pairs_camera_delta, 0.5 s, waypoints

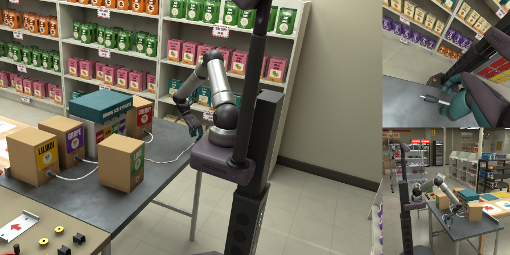R 22 51 1932, -3 88 47, 72 34 -60, 31, tips 15 24 124, 24 70 125, 6 70 125, -10 40 66, -21 39 60. Base. Camera 885, 9 -91 -41

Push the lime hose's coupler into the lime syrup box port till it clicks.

position x=+7 y=+18 z=+23 rotation rx=-0.1 ry=+0.5 rz=+0.2 grip=+1 thumb thumb_x=+0 thumb_y=+0 thumb_z=+0 index index_x=+0 index_y=+0 index_z=+0 middle middle_x=+0 middle_y=+0 middle_z=+0 ring ring_x=+0 ring_y=+0 ring_z=-1 little little_x=+0 little_y=+0 little_z=+0
